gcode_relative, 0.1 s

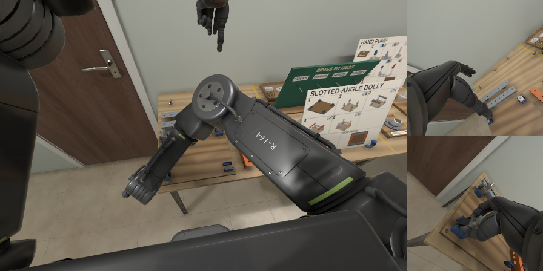R 380 110 63, 6 -17 -98, 100 1 6, 22, tips 12 22 104, 19 56 105, 6 57 105, -8 36 47, -18 35 43. L 558 -108 462, 0 0 -100, -100 0 0, 81, tips 13 11 103, 20 -89 104, 5 -90 105, -9 -33 55, -18 -33 50. Base. Head -9 54. Camera 126 -10 643, 57 -9 -81, -15 -99 0

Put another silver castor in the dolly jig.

T1 G91 G1 X0.0 Y0.0 Z0.0 A0.0 B0.0 C0.0 S7.1
